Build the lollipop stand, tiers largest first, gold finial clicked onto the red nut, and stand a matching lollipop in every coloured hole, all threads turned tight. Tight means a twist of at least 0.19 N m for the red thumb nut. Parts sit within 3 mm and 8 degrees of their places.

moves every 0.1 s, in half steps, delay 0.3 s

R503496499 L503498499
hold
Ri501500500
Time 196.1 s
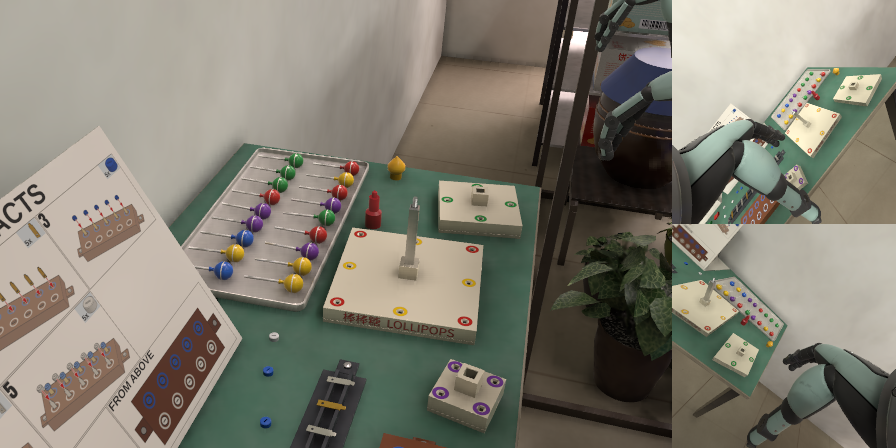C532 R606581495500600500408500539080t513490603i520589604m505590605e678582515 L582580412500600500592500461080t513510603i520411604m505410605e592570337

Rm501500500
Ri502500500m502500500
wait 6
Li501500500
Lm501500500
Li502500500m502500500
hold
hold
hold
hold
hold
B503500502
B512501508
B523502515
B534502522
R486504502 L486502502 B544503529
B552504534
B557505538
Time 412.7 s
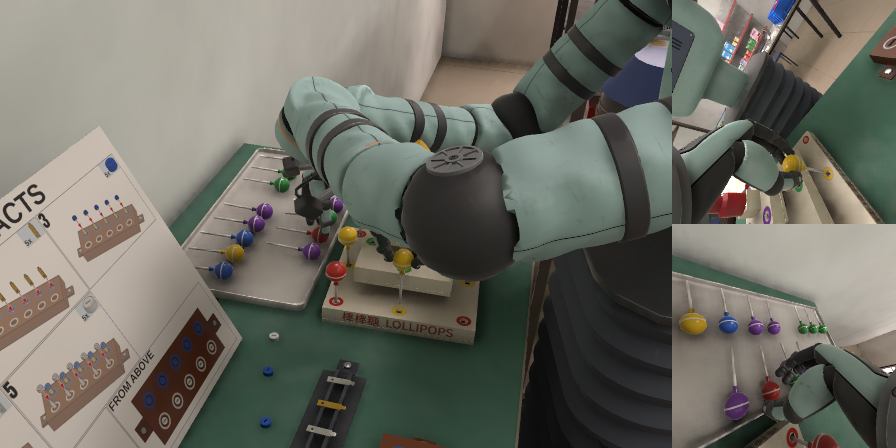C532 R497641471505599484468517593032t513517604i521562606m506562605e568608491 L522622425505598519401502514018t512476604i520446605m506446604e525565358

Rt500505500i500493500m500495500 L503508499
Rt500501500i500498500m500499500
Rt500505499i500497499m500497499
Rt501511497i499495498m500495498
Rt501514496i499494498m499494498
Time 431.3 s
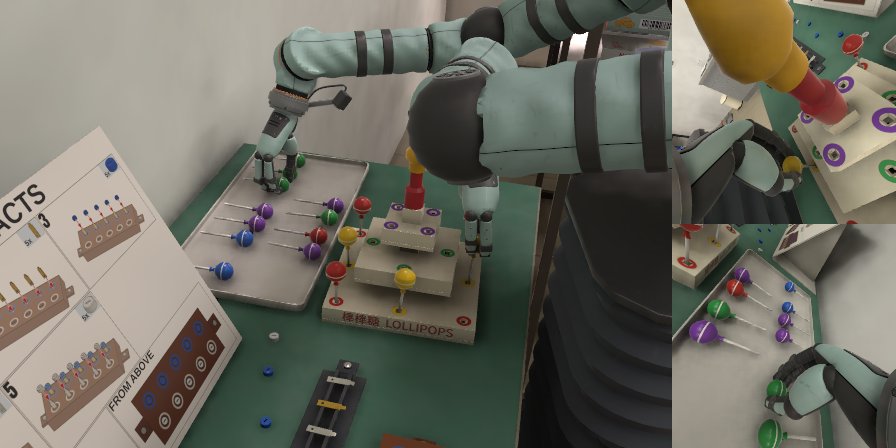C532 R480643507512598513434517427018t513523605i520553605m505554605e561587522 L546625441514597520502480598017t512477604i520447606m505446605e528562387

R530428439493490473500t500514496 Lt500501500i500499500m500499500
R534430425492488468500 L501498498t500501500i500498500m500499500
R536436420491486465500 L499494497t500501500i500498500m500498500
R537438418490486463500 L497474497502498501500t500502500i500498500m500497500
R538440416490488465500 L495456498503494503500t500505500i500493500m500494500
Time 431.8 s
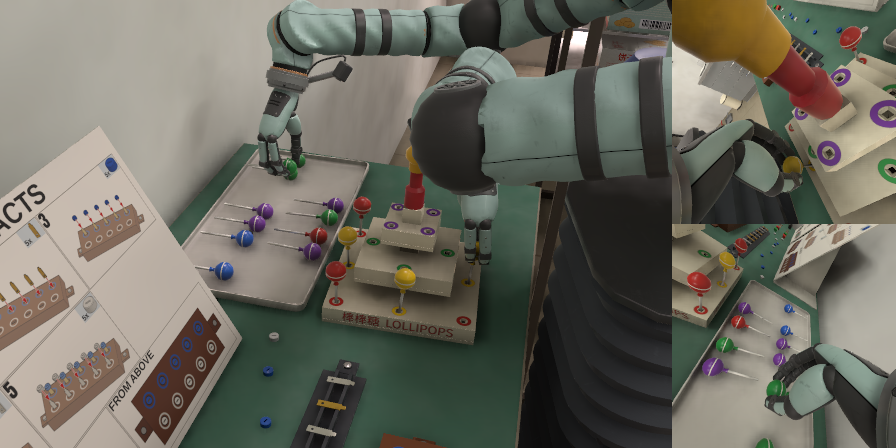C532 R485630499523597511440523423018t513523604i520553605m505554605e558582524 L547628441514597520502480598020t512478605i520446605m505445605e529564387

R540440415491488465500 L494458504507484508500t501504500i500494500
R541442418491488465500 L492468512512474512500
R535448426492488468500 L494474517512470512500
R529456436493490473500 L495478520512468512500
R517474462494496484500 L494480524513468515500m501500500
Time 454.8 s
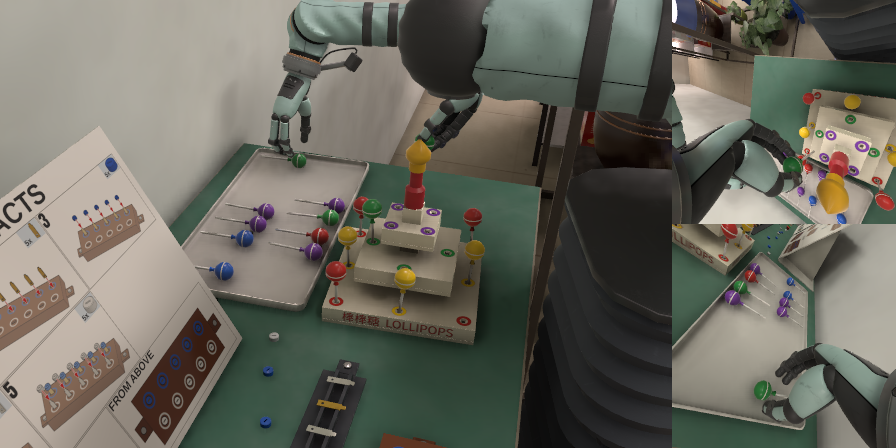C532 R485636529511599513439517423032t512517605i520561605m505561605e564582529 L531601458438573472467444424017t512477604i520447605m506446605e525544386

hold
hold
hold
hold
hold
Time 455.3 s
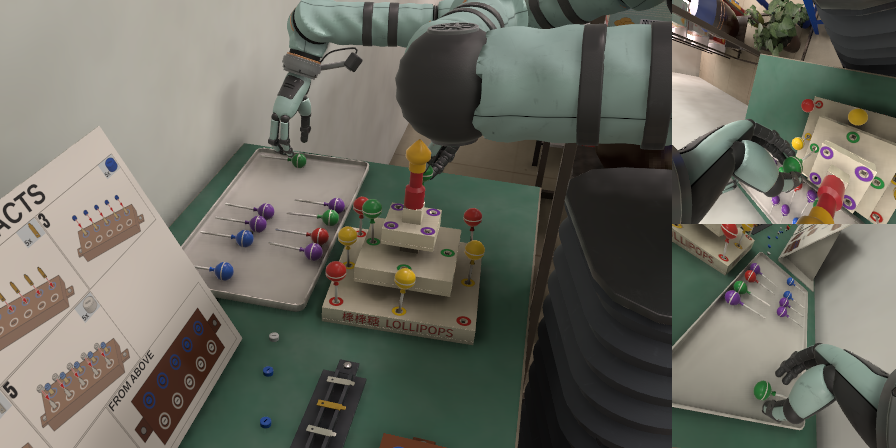C532 R485636529511598514439517423032t512517605i520561605m505561605e564582529 L531609458448580470468450420017t512477604i520447605m506446605e525552384

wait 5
R507510494 L502502496506502501500
R511524494 L502508496513502501500
R509524495 L502512496
R506520496t500504500i500497500m500497500 L502516496
R503512497502500501500t500506500i500492500m500495500 L501518498
R503504499t500506500i500495500m500495500 L503516499
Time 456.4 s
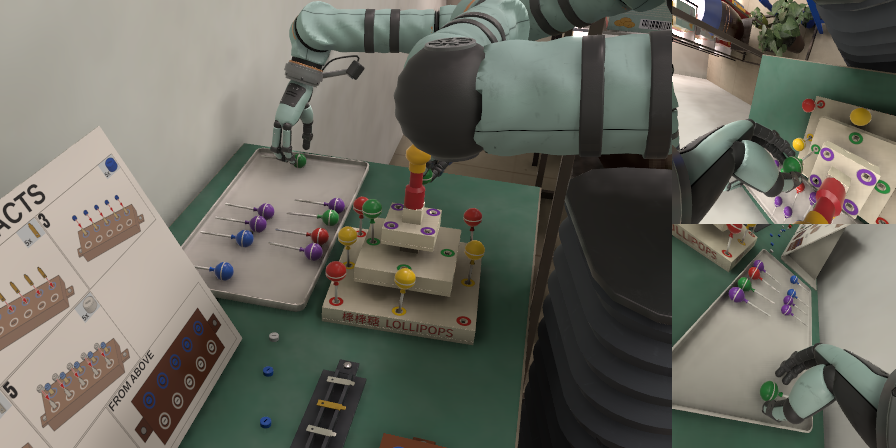C532 R486640528511598514439517423032t512517605i520561605m505561605e564583529 L531611458448582475467454418017t512477604i520447605m506446605e525554382

Rt500505500i499495500m500494500 L503508499e503518497
Rt500504500i499496500m500494500 Le503514497
Rt500503499i499498499m500499499
Rt501509498i500497499m500498498
Rt501514495i499495498m500496497
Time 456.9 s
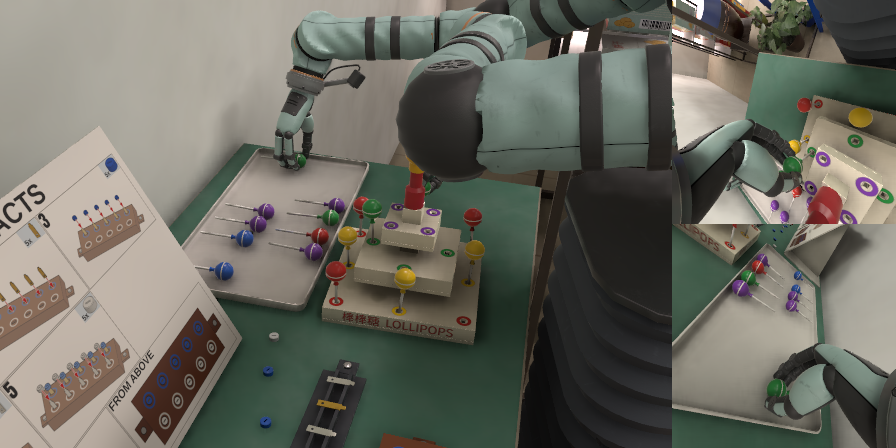C532 R487643528511598514439518423020t512522605i520555605m505556606e564585528 L531615458448582475467454417017t512477604i520447605m506447605e525558381

Rt501513496m500494498
Rt501513496i499493498m500493498 Lt502487497i498507498
hold
R502484495 L503504497
R505462489 L503514497
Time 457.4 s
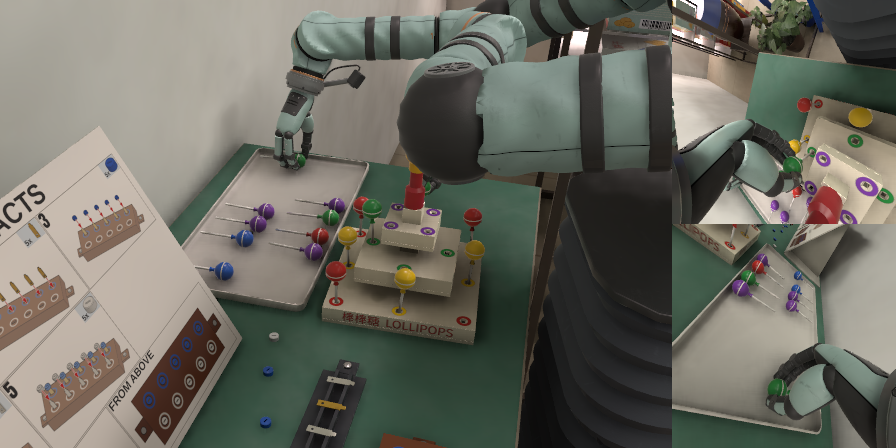C532 R487643528511598514439518423018t513524604i520555605m505556605e564585528 L531615458448582475467454417017t512477604i520447605m506447605e526558381

R509446471499498493500 L501514498t501493499i500503499m500503499
R513440447497496483500 L501506498t499500500i501500500m500499500
R515442428495494478500 L502500496501502498500t500501500i500499500
R519448419494494475500 Lt500501500i500498500m500498500
R521450415494494475500 L508484501500502500500t500502500i499498500m500498500
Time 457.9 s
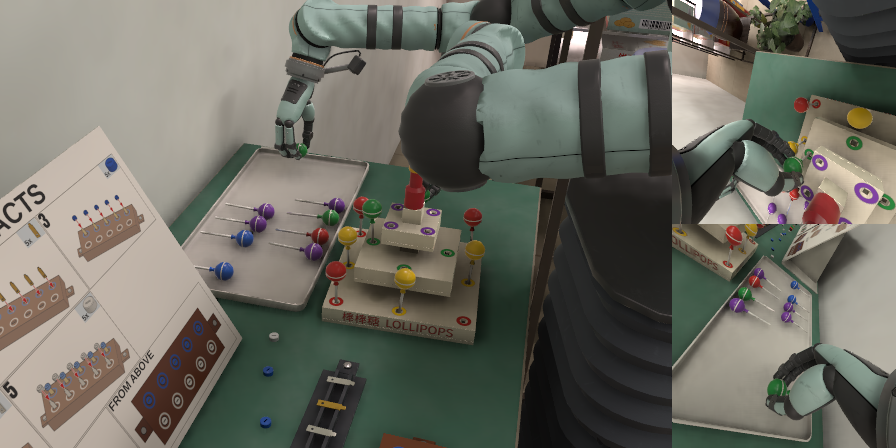C532 R488635524514598514441520422018t513524604i520554605m506555605e565583530 L531618458448581475467454418018t513478605i520447605m506447605e526560381

R520454412494492475500 L521462507499506502500t500502500i500497500m500497500
R520456411494492473500 L525444509500514504500t500505500i500494500m500494500
R522456411494494473500 L520434505499526506500t500503500i500494500
R520456411494494475500 L513432499499534508500i500496500
R520458411492494474500 L509432495498536510500
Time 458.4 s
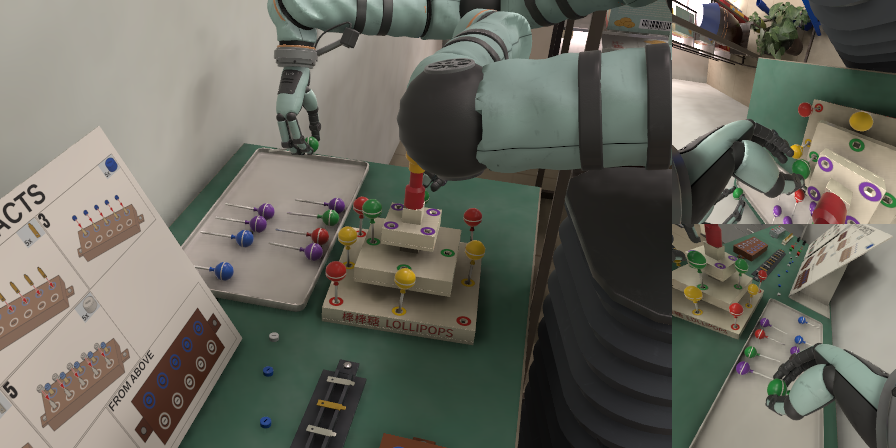C532 R493622501535593511451528417018t513524604i520554605m506555605e559579528 L534613459446581478463454419025t513481605i520444605m506443605e526558382

R520458411494494475500 L504430495498536510500
R520458411494494475500 L500430496497536507500
R519462419494494475500 L489434495497534507500
R519466429496494479500 L475438493499534508500
R514474449498496486500 L460450491499536508500e494498473
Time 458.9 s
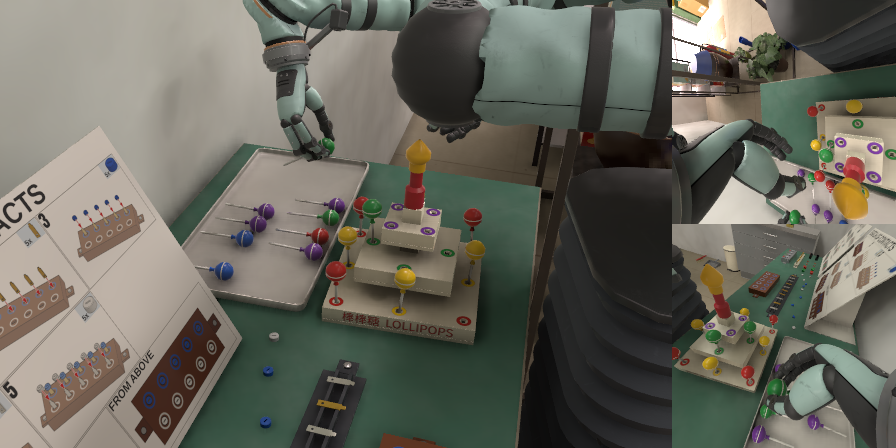C532 R498611477556583509464533413018t513524604i520554605m506555605e550573520 L536594460435576496444449435032t513483605i520439605m506439605e524546381

L447468491498536510500
R502496495 L438484492498536510500
L436496491498536510500
L441512491500536511500
L447530491500536509500
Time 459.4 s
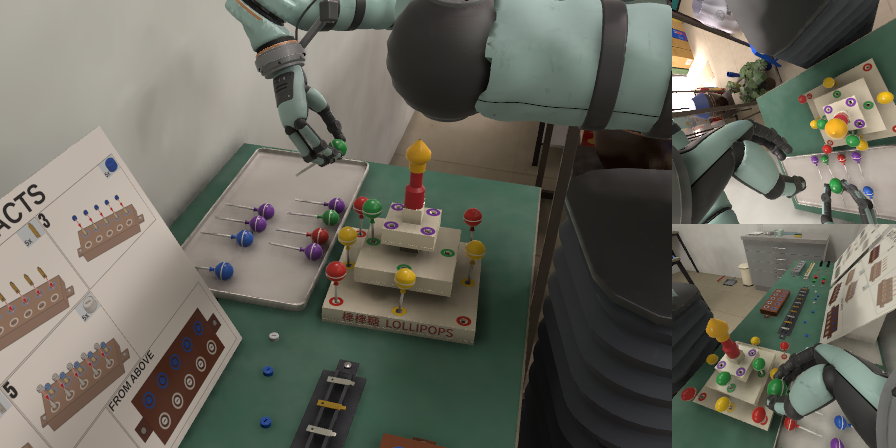C532 R502605464566575509472536411018t513524604i520554605m506555605e543569512 L525581459432571518429443459032t513483605i520439605m506439605e522542375

L462544492498536510500
L481556494498536510500
L489562500498534510500
L488560508499532508500
L490542508499522506500
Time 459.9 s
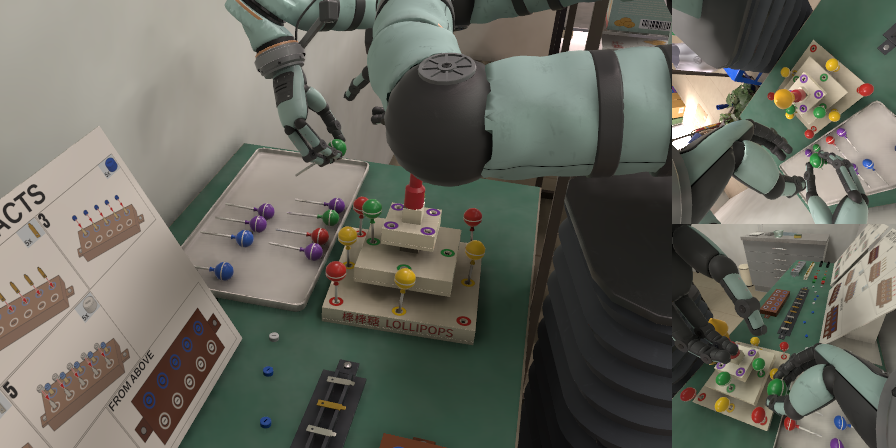C532 R501605464566575508472535411018t513524604i520554605m506555605e543569513 L510591458437566542424436488032t513483605i520439605m506439605e523555368

L497516503500510504500
hold
hold
hold
L491506505499498497500
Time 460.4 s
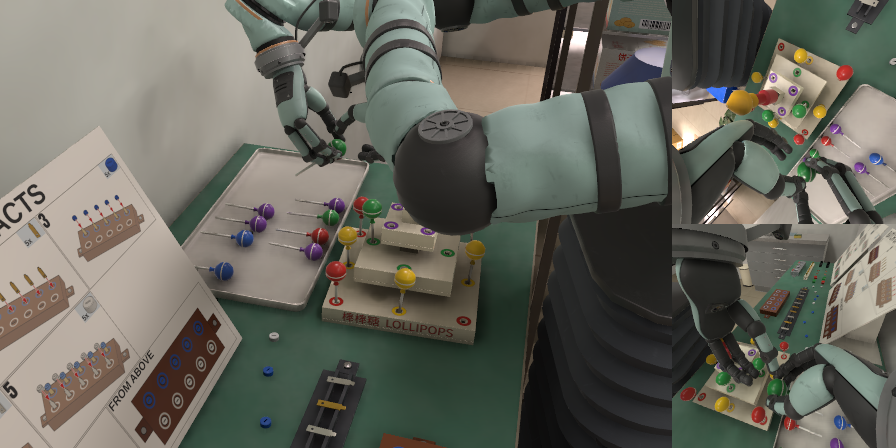C532 R501605464566575508472535411018t513524604i520554605m506555605e543569513 L508601460443563552427432502032t513483605i520439605m506439605e524563369

L482516511501496494500
L483516512
L488512508t500495500i500503500m500503500
L494506504t500493500i500505500m500505500
L499500502i500505500m500505500
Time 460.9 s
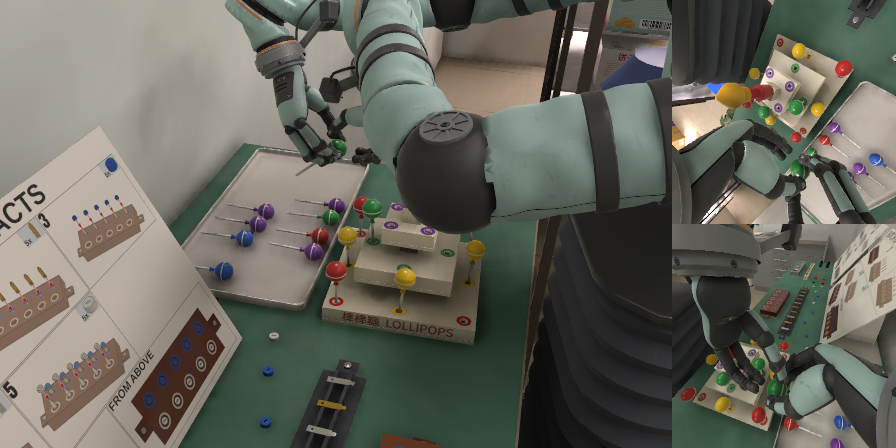C532 R502605464566575508472535411018t513524604i520554605m506555605e543569513 L505604462443565551425434500032t513483605i520439605m506439605e525564371

L503498499t500499500i500506500m500505500
Li500506500m500505500
Lt500496499i500501500m500501500
Rt500509498i500495499m499494498 L501498498t501490498i500501499m499501499
Rt500503499i500498499m500498499 Lt501486496i499503498m499503498
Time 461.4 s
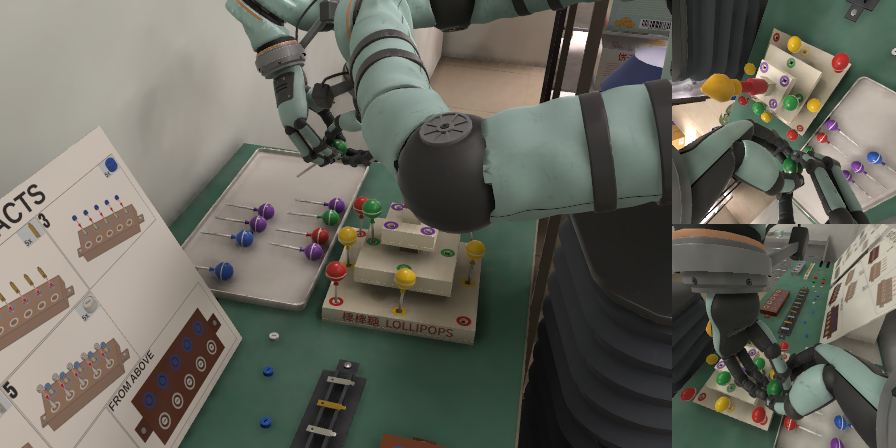C532 R502605464566575508472535411018t512524604i520554605m506555605e543569513 L504605463443565551425434500022t513479605i520445606m506445605e526565373

Rt500499500i500501500m500501500 Li499505498
R503496499500502500500t500499500 Lt501487496i499506498m500504498
R499492497t500499500i500502500m500502500
R488480497t500498500i500503500m500502500 Lt502488497
R474468495501500503500t500495500i500505500m500505500 L503492497499500497500
R457466503503504508500 L512470499500498491500
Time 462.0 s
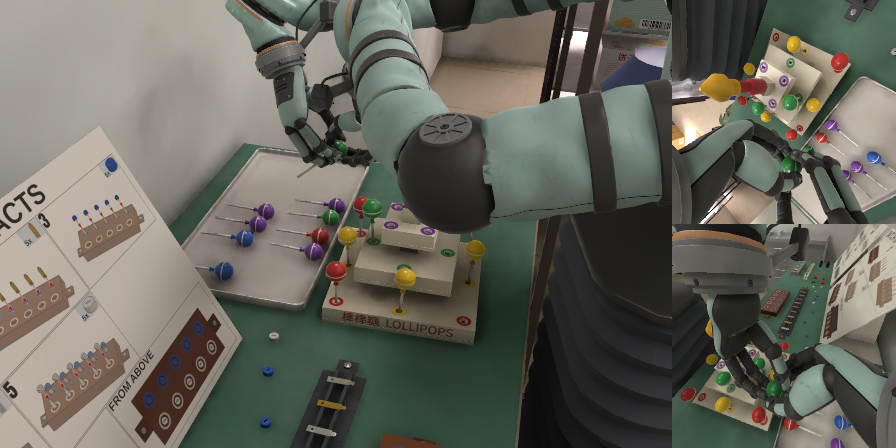C532 R502605464566575508471535411021t512522604i520556605m506557606e544569513 L503605463443565551425434500018t512476604i520445605m505446605e526565373

R446472513504508515500 L521444498502498486500
R443492529507510523500 L519426491502498477500
R449516541508512530500t501499500 L514422482503496469500
R480546544509514533500 L521436463504496467500
R517570540509516533500 L533456442502496466500
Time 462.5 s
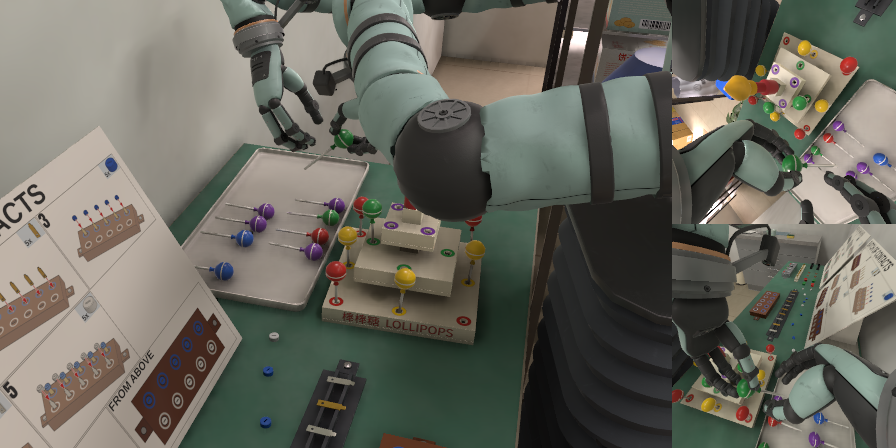C532 R492599465562578507466535413031t512518604i521561605m506562606e539563508 L506599463447568551421439499018t513476604i520445605m505446604e524561373

R539578535509516535500 L538474429502496466500
R550576531509514533500e582574561 L543490425502496466500
R551576527509514533500 L543506425503496464500
R549576522508514530500 L539520428503496464500
R538572517506512525500 L532542440502498466500
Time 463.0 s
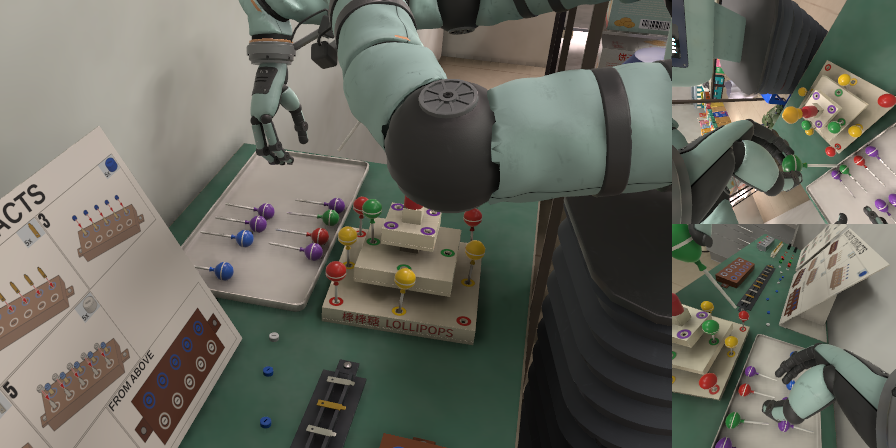C532 R490616477535593508443528422032t513517604i521561605m506562606e555578523 L514586449470581551405469494018t513476604i520445605m505446604e523556357

R527562512504508520500 L523562453502498466500
R515536507503504512500 L511574470502496466500
L505578485503496469500
R501498498 L503568493503498475500
L502552496501498483500t500489497i499507498
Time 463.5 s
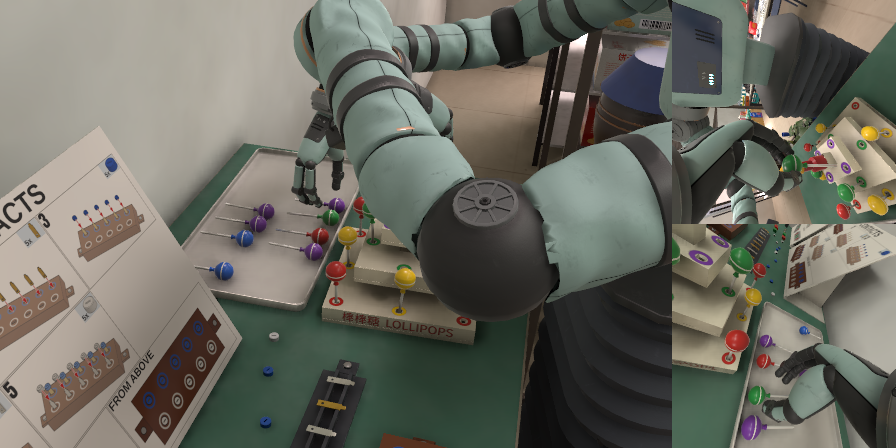C532 R499634482514598511431518430032t513517604i521561605m506562606e572590530 L523595434493585552400498491018t513476604i520445605m505446604e527566345

L503528499
hold
hold
hold
hold
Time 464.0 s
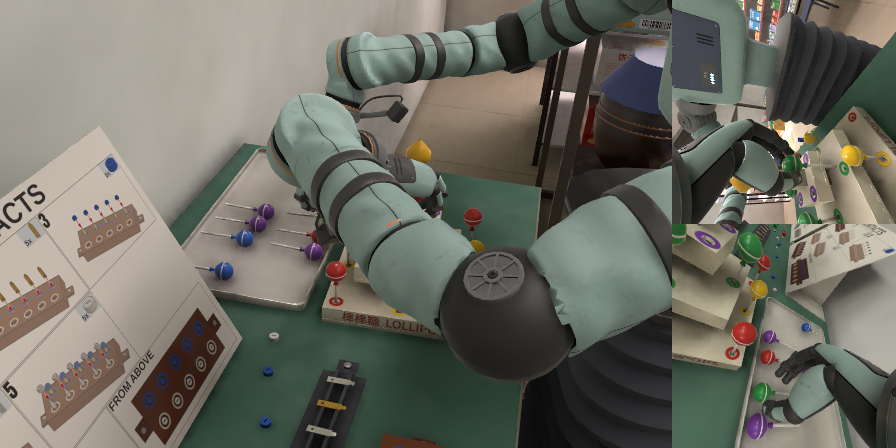C532 R499636483512599512430517431032t513517604i521561605m506562606e573591530 L524611432509584554402518488018t512476604i520445605m505446604e532577346

hold
R501498498
R502498501
R502498501
hold
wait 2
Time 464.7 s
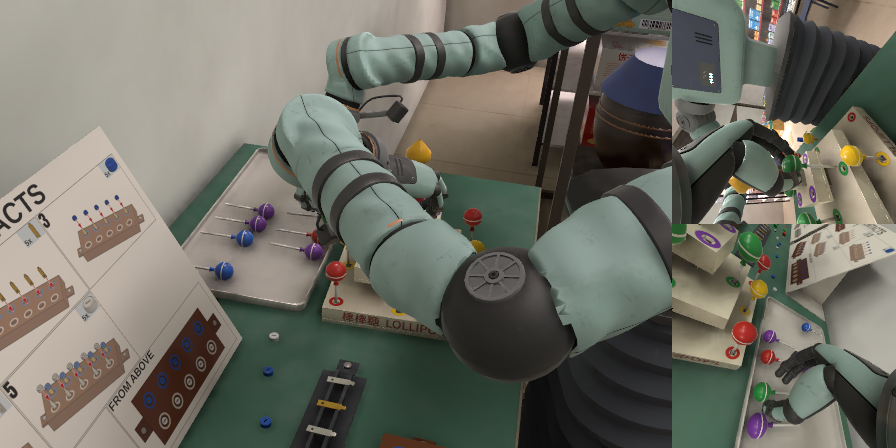C532 R499636483512599512430517431032t513517604i521561605m506562606e573591530 L524611432509584554402518488018t512476604i520445605m505446604e532577346

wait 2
R508510497 L499498497504500495500
R511524496501500498500 L495500496508500493500
R508528497 L497506497
R505522498t500502500i499498500m500496499 L498512499503500499500
R503512499t500508500i499495500m500494499 L502514501
R501504498t500510500m500495500 L503514499
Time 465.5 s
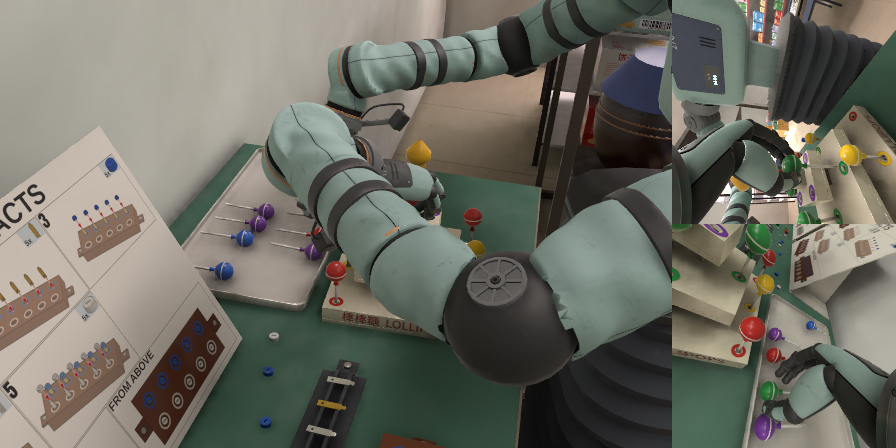C532 R500640483513598512430518431032t513517604i521561605m506562606e574592529 L523612432512582556403521489018t512476604i520445605m505446604e532578346

Rt500504500i500496500m500496500 L503508497
Rt500498500i500495500m500496500
Rt500502499i500499499m500499499 L501498498
Rt501509498i500498499m500498499
Rt501516496i499497499m500497499
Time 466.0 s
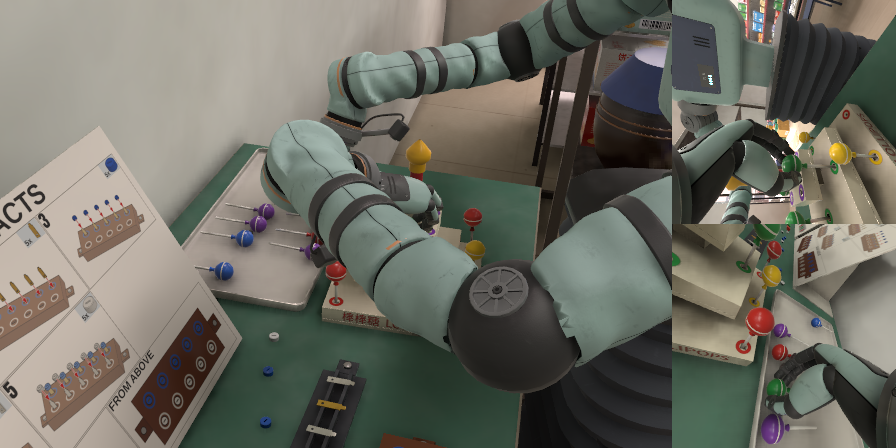C532 R500643482513598512430518431021t513523605i520556605m506556605e574593528 L523615432512581557403522489018t512476604i520445605m505446604e533580347

Rt501514496i499495499m500495498
Ri499494499m499494498
Rt501511497i499493498m499493498
Lt502489498
hold
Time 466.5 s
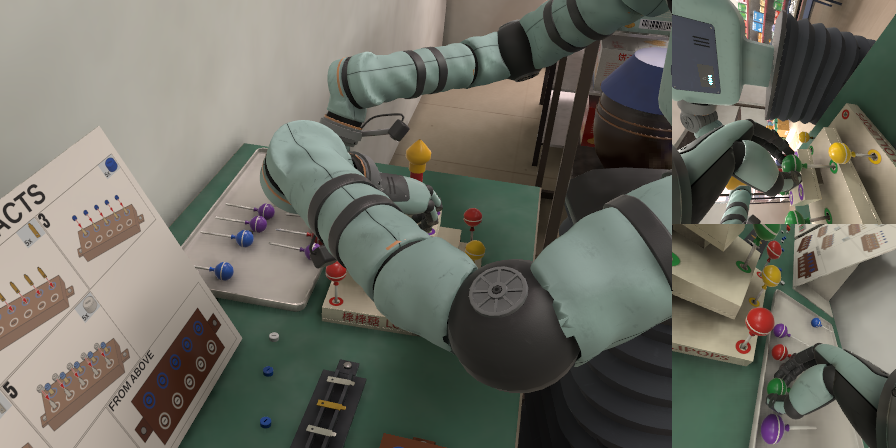C532 R500643482513598512430518431018t513525604i520556605m506556605e574593528 L523615432512581557403522489018t512476604i520445605m505446604e533580347

hold
hold
hold
hold
hold
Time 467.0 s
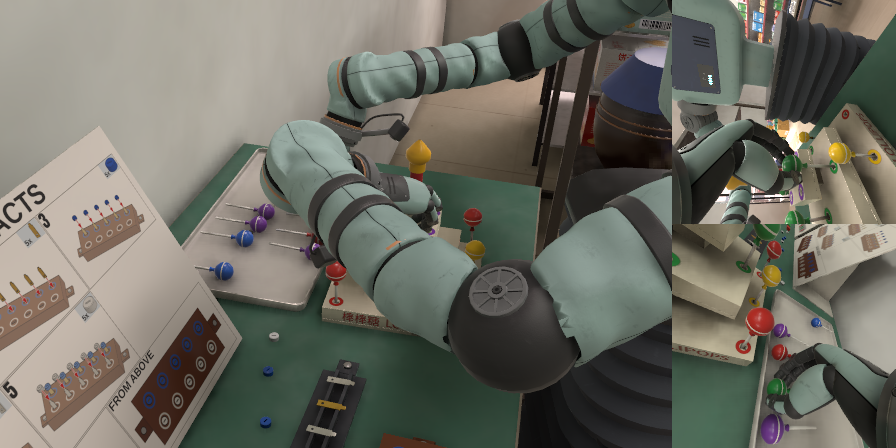C532 R500643482513598512430518431018t513525604i520556605m505555605e574593528 L523615432512581557403522489018t512476605i520445605m505446604e533580347

hold
R503474497 L503508499
R503450493500498496500 L503518499t501491497i499506498m500503499
R500438485497496483500 L503512499t500497500i500502500m500501500
R499436478495494472500 L503502499500502500500t500501500i500499500m500499500
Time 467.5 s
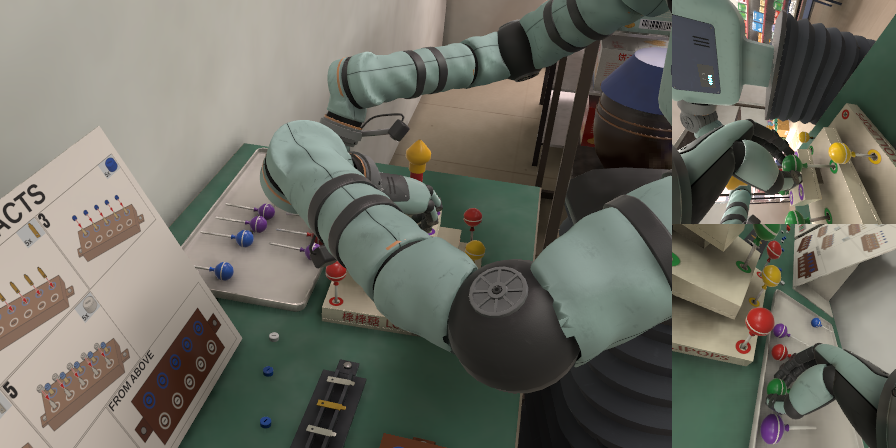C532 R500641482513598512430518431018t513525604i520555605m505555605e574593528 L523616432512582557403522489018t512476605i520445605m505446604e534581347

R500438471495494467500t500512497 Lt500501500i500498500m500499500
R500438467495494467500 L502494496t500501500i500498500m500498500
R500438465495492467500 L509476491500500504500t500502500i500497500m500497500
R502440466495492467500 L517458488498496510500t500506500i500495500m500495500
R503442464493494466500 L531456503494492519500t501505500i500496500
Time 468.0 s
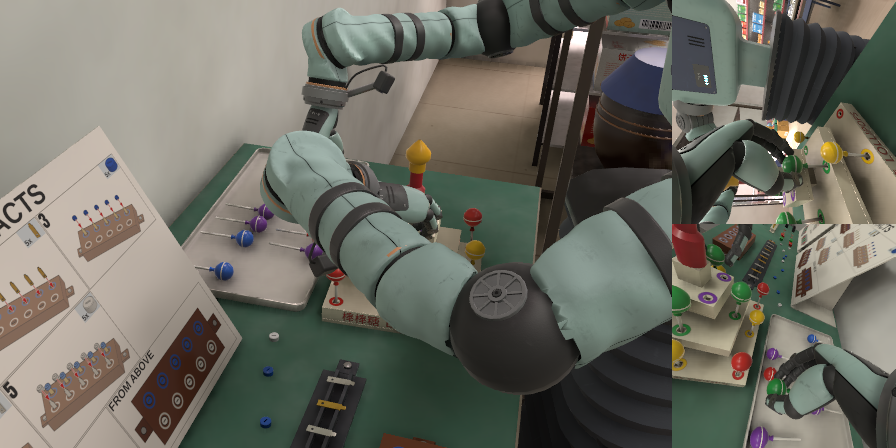C532 R501626477533594510438529427018t513525604i520555605m505555605e564584528 L523618432513581557403522490021t512478605i520443605m505445605e534582348

R501442463493494466500 L549466522492488527500m500497500
R502444466495494467500 L556474532492486532500
R503448469495494472500 L556478536492486533500
R502468481497496483500 L554482540492486533500
R501488494 L554484542492486533500
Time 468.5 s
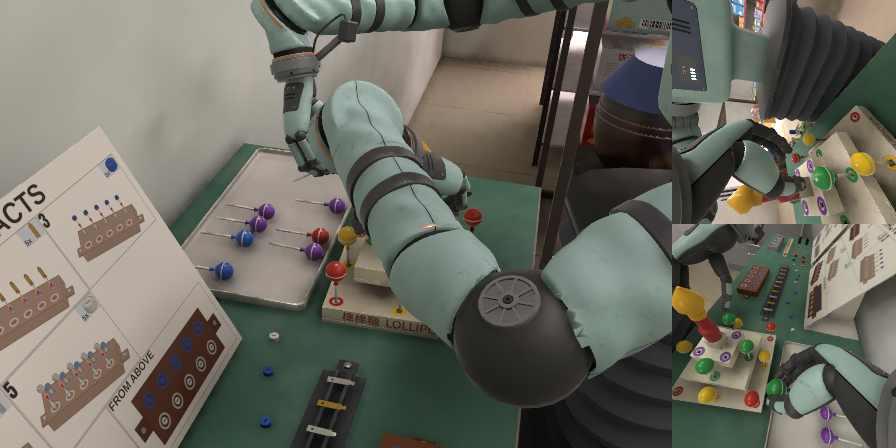C532 R501610467560579508455542421018t513525604i519555605m505555605e549572520 L531610434494585553402504482031t512483605i520439605m505439605e534579342

L552484545492484533500
L542484547492484533500
L523484552492486532500e482476580
R503498499 L502486554492486532500e486474584
L478490545492484533500e490470572
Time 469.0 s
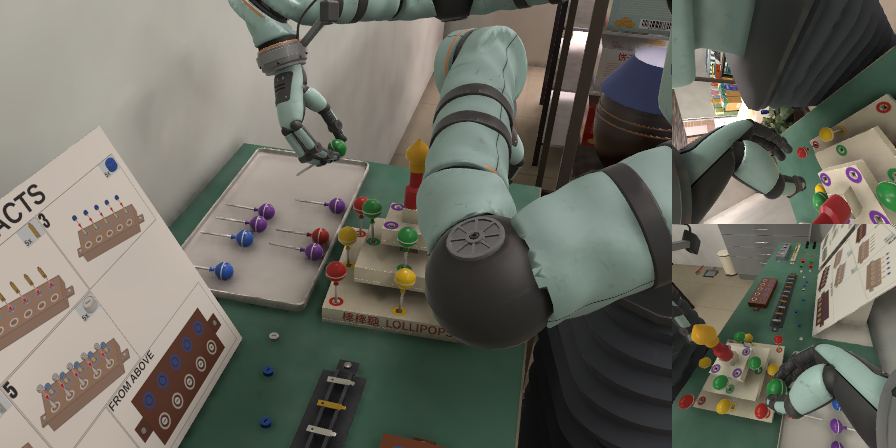C532 R501605464568572508462545419018t513525604i519555605m505555605e543566514 L544605447456580541411467468032t513483605i520438605m505439605e528572354

L458494534492484533500
L449498525492484533500
L446500517492486533500
L443500514492486533500
L443500514491484535500
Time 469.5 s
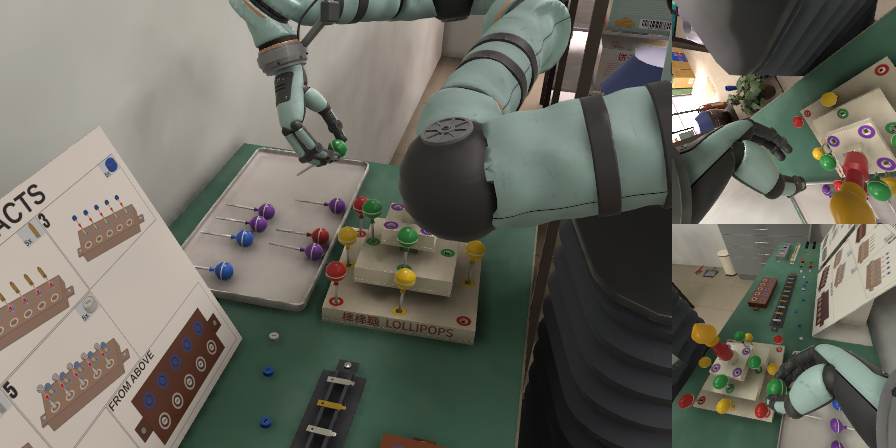C532 R501605464568573508462545419018t513525604i519555605m505555605e543566514 L538603458430566528429441461032t513483605i520438605m505439605e526565371

L441502513491484535500
L442502511492486533500
L443504510492486532500e509504528
L447506507492488527500e509508524
L466504502495494515500
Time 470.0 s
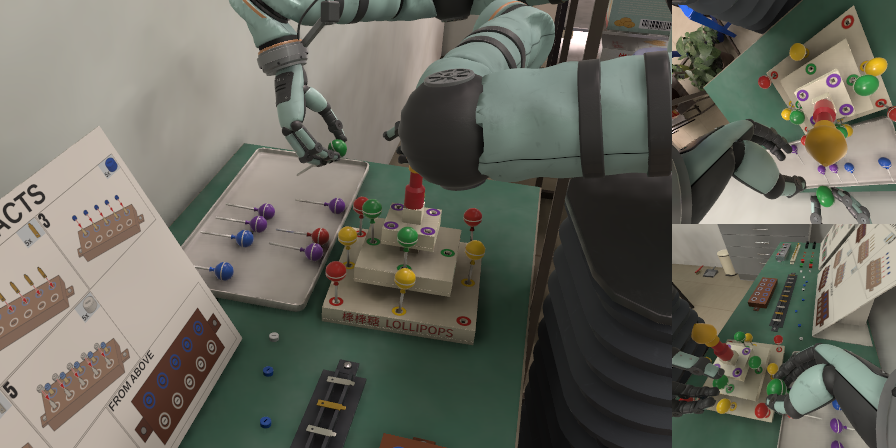C532 R501605464568573508462545419018t513525604i519555605m505555605e543566514 L519603463408538510461417459032t513483605i520438605m505439605e526559383

hold
Rt499512496
hold
L502498496
hold
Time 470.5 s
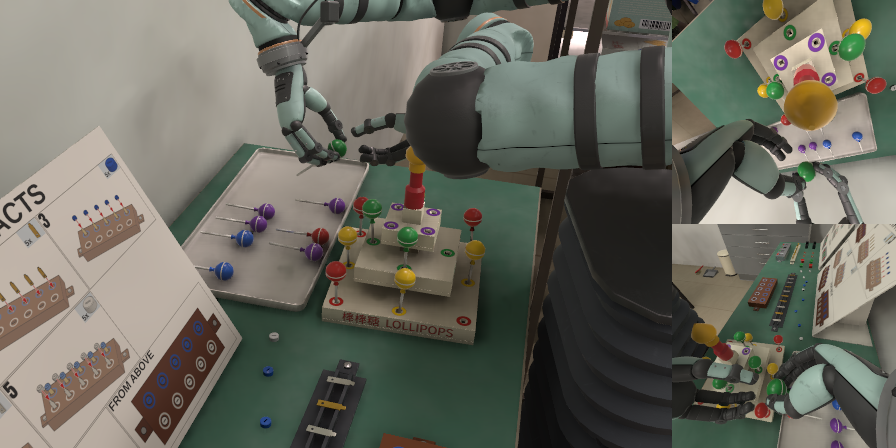C532 R501605464568573508462545419018t513525604i519555605m505555605e543566514 L511604464404526504474412460032t513483605i520438605m505439605e528560387

hold
L502498496
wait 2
Rt502512496m501494497 L503498499
hold
L492498499499498497500
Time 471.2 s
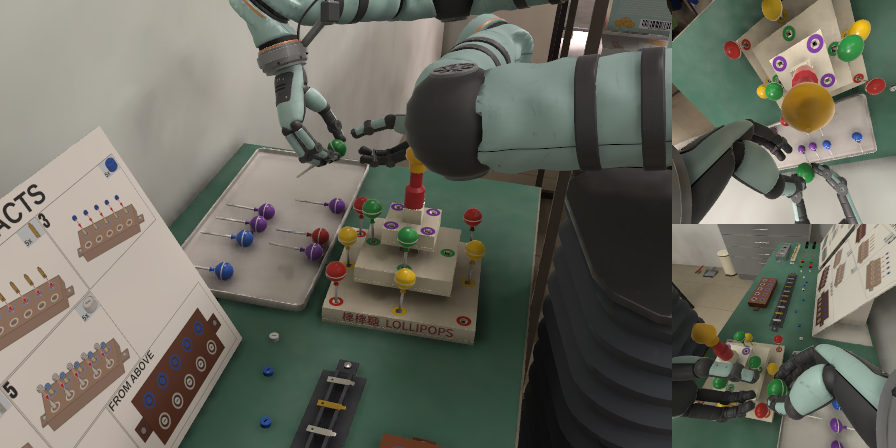C532 R501605464568573508462545419018t511525604i519555605m505556605e543566515 L511604464404526504474412460032t513483605i520438605m505439605e528561386

L477500498500498491500
L471504500500498489500
L474504499
L484502497499500497500t500493499i500505500m500505500
L493500497i500510500m500509500
Lt500494500i500505500m500504500
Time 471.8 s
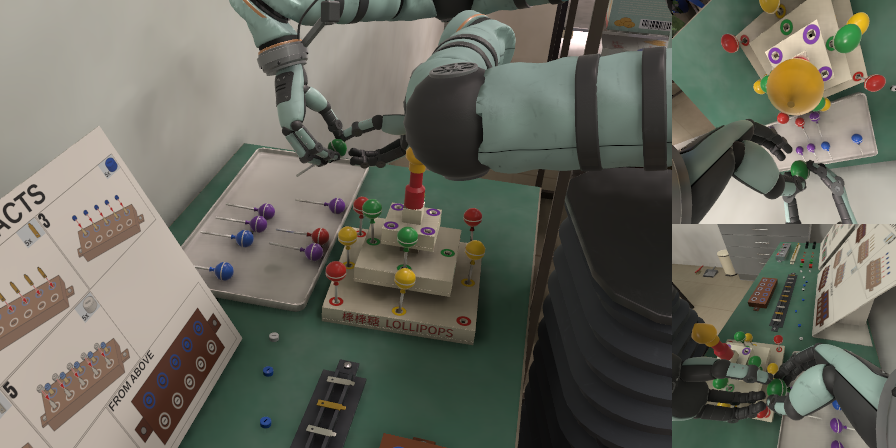C532 R501605464568573508462545419018t512525604i520555605m506556605e543566514 L506606464405532502470413460032t513483605i520438605m505439605e527560386

L501498498t500501500i500505500m500504500
Lt500497500i500501500m501500500
Lt501492498i500503499m500502499
Rt501506499i500497500m500497499 Lt501486496i499505498m500504498
Rt501500500i500499500m500499500
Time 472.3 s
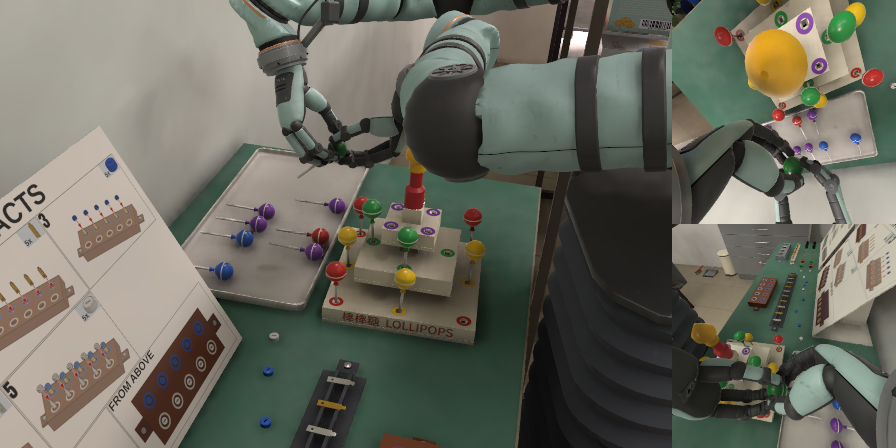C532 R501605464568573508462545419018t512525604i520555605m506556605e543566515 L504606464406533502469413461021t512480605i520446605m505445605e527560386

R503496497502502501500t500499500i500501500m500501500 Lt501487496i499507498m500505498
Rt500499500i500502500m500502500 Lt501487497
R495488498t500498500i500503500m500502500
R480472495t500498500i500503500m500503500
R478472495t500496500 L512488499498504499500m499506498
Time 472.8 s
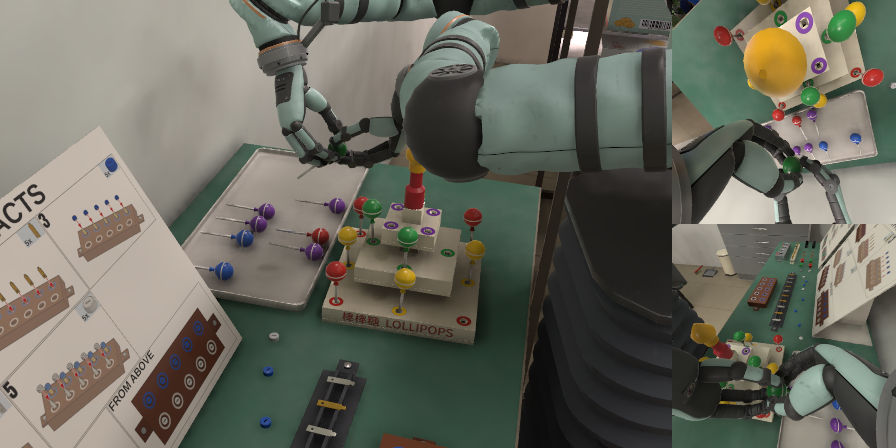C532 R501605464568573508461545420020t512523604i520556605m506557605e543566515 L504606464406533502469413461018t512477604i520447605m506447604e527560386

R492484494t501496500i500502500m500502500 L530472501495514498500
Ri500502500 L544462504490522493500
Rt501498500 L549460509486526492500
Rm499501500 L546460510486530492500
Ri500501500 L543460511485532489500
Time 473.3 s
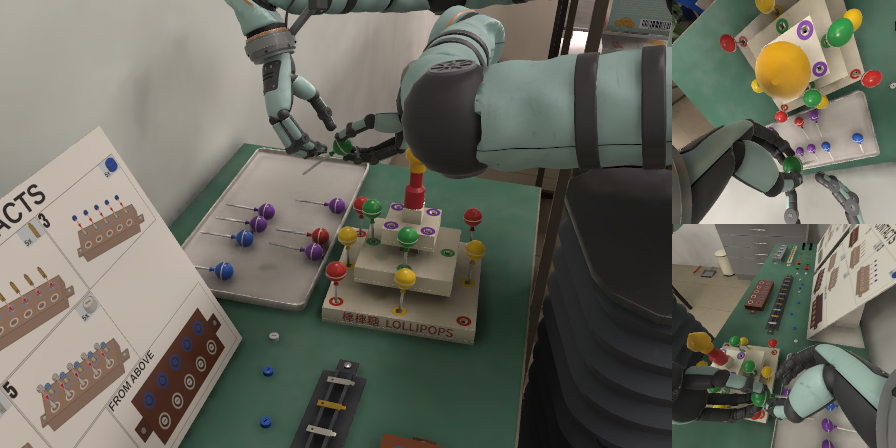C532 R498601463568572508461546420028t512519604i520560605m506561605e541563512 L507604465406534506466413464017t512477604i520447605m505447604e527559386

R497506501502500505500 L543462511485532489500
R491522505502502516500e510524502 L544462509485530489500
R491540509504502526500e523542512 L544462509485530489500
R501554513504502535500e534550526 L545460512486532492500
R507562514505504537500e544556533 L545462512486532492500
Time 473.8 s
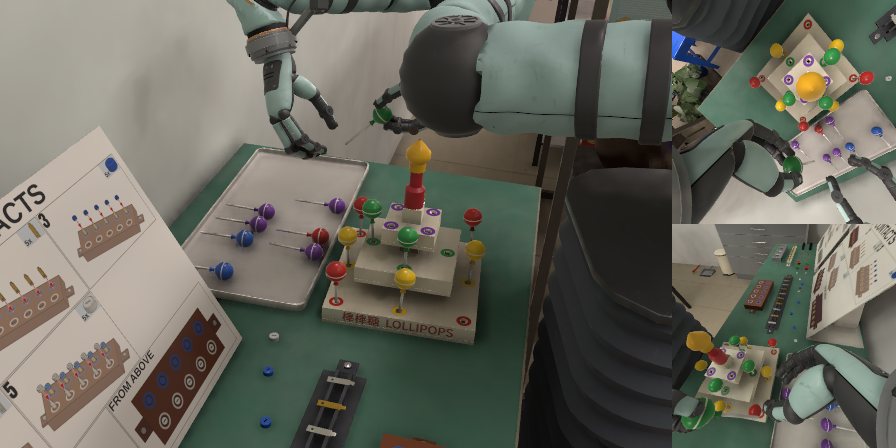C532 R497602464567574508460545420031t513518604i520561605m505562605e541563512 L520594468414544527451413488017t512477604i520447605m505447604e526550388

R509562513504504539500 L545462512485530489500
R510564511504502539500 L544462509485530489500
R510564511505502537500 L546464505485530489500
R509564509504502535500 L547468499485532489500
R507562508503502532500 L549474489486532492500
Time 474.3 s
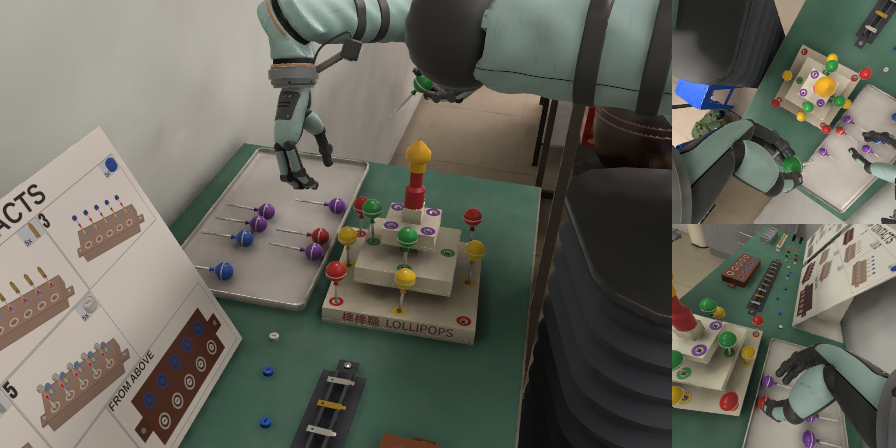C532 R496618468541591510445533423031t513518604i520562605m505562605e552577519 L532584472430557543444419516017t512477604i520447605m505447604e527542392

R506548505503502523500 L541488477486530492500
R504520500501502512500 L526508461485530489500
L511522452485530489500
L496528450485532489500e488536468
R501498498 L488532453485532489500
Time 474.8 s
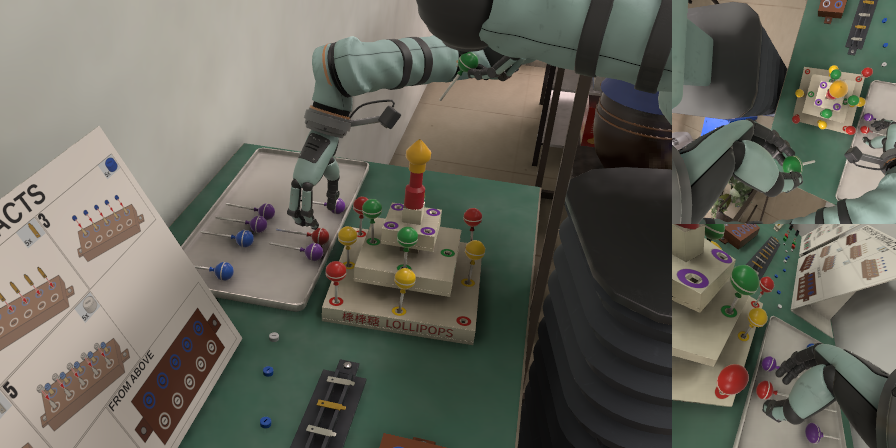C532 R497635471513598513436518425031t513518604i520562605m505562605e566591523 L545578471451569553446428544017t512477604i520447605m505447604e528536395

L487534455484530491500
L487534457484530491500
L486534459484530491500
L486536459484530491500
L484536458484532491500
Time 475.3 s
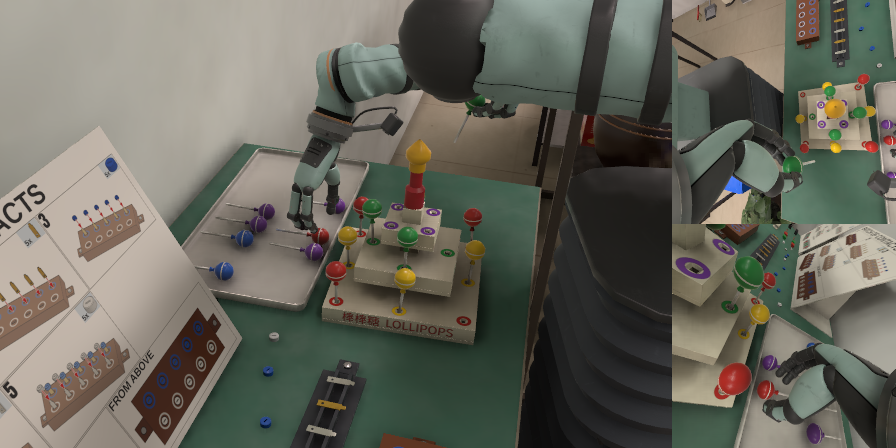C532 R497636470511599513435517426031t513518604i520562605m505562605e567591523 L545587459475581553457441568017t512477604i520447605m505447604e525544386

L485536460485532489500
L487538461484530491500
L490540469488528492500
L494544480490524493500
L497534488493514497500
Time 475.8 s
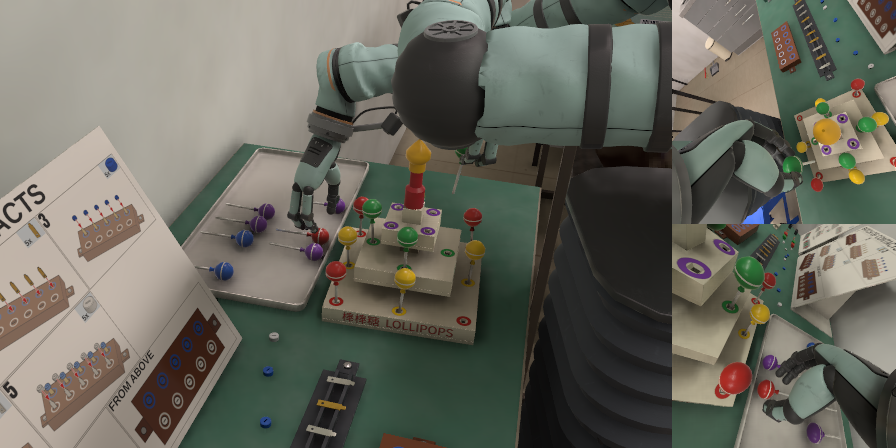C532 R497636471511599513435517426031t513518604i520562605m505562605e567591523 L541598447499589545475456586017t512477604i520447605m505447604e524551379

L501514494496506498500
L502500496
hold
hold
hold
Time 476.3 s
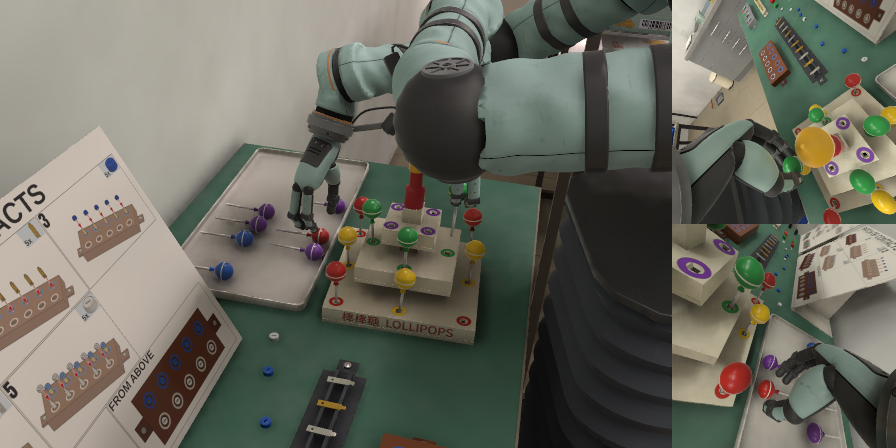C532 R497636471511599513435517426031t513518604i520562605m505562605e567591523 L540608442511593536490465593017t512477604i520447605m505447604e524556378

hold
L500496500
hold
L503496499
hold
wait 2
